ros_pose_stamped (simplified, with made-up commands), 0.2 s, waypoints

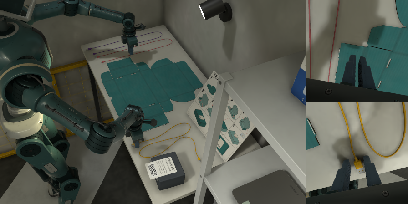R 407 -289 832, 1 0 -100, -7 -100 0, 26. L 593 256 897, 1 1 -100, 0 -100 -1, 7. Base. Camera 124 -1141 2072, 27 62 -73, 92 -40 0
right_pose: {position: {x: 0.4070, y: -0.2893, z: 0.8325}, orientation: {x: 0.999, y: -0.036, z: 0.006, w: 0.000}}
right_gripper: {position: 0.0263}
left_pose: {position: {x: 0.5928, y: 0.2562, z: 0.8969}, orientation: {x: -1.000, y: 0.002, z: -0.003, w: 0.004}}
left_gripper: {position: 0.0073}
base: {forward: 0.0000, left: 0.0000, turn_left: 0.000}

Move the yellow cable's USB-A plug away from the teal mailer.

right_pose: {position: {x: 0.4136, y: -0.2876, z: 0.8590}, orientation: {x: 0.999, y: -0.034, z: 0.006, w: 0.001}}
right_gripper: {position: 0.0269}
left_pose: {position: {x: 0.5934, y: 0.2558, z: 0.8916}, orientation: {x: -1.000, y: 0.002, z: -0.003, w: 0.004}}
left_gripper: {position: 0.0086}
base: {forward: 0.0000, left: -0.0003, turn_left: 0.000}
